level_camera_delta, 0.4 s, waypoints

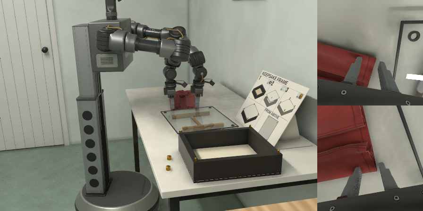R 64 611 1974, 7 99 10, -2 10 -99, 38. L 209 607 1970, -7 99 11, -2 11 -99, 36. Base. Camera 639, -1 29 96, 100 4 0

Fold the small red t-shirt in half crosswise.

R502507500500500500500 L498512501500501500500 B500500500
